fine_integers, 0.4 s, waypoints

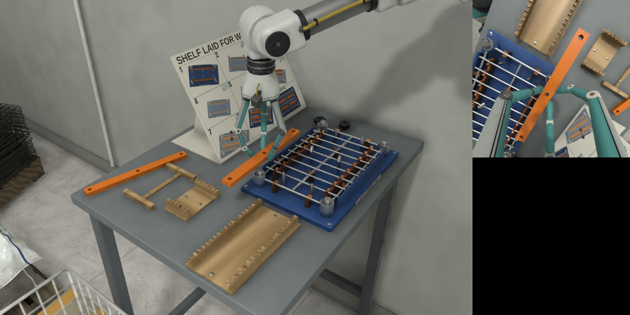R 382 -627 94, 0 -1 -100, 74 -67 1, 29, tips 0 -26 203, 18 6 200, -17 6 200. Base. Camera 468 233 640, -3 -84 -55, -100 5 -3
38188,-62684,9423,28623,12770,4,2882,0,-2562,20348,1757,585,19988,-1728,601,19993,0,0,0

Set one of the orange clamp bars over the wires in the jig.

24943,-63120,9478,28733,12796,-24,1394,0,-1096,20003,1519,-331,19742,-1456,-399,19777,-5,-9,-1
